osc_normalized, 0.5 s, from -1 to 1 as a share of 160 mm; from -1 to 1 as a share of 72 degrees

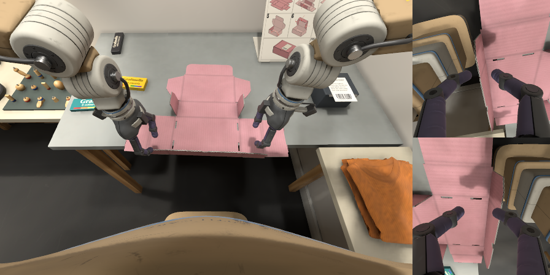R 356 -145 113, 2 15 -99, -100 4 -1, 43, tips 0 -34 146, 0 25 147. L 333 151 112, 3 -15 -99, 99 -16 6, 30, tips 0 24 146, 0 -22 147. Base. Head 0 60. Camera 88 0 562, 50 0 -87, 0 -100 0

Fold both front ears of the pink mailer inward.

[-0.162, -0.119, 0.004, -0.011, 0.004, -0.006, 0.67, 0.000, 0.047, -0.004, 0.000, -0.040, -0.008, 0.007, 0.106, 0.010, 0.007, 0.037, 0.093, 0.53, 0.000, 0.000, 0.000, 0.000, 0.000, 0.000, 0.000, 0.000, 0.000, 0.000, 0.000]
